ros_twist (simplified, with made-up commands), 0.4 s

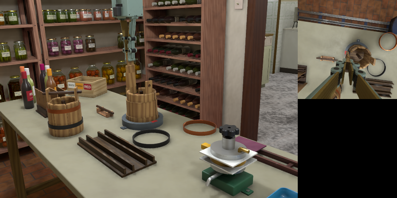R 996 184 1073, -1 0 -100, -96 27 1, 8. Base. Camera 173 1146 1243, 58 -77 -28, -80 -59 -4

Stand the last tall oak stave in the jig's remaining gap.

twist: {linear: {x: 0.001, y: 0.000, z: -0.141}, angular: {x: 0.00, y: 0.00, z: 0.00}}
gripper: {position: 0.000}
cmd_vel: {linear: {x: 0.000, y: 0.000}, angular: {z: 0.000}}
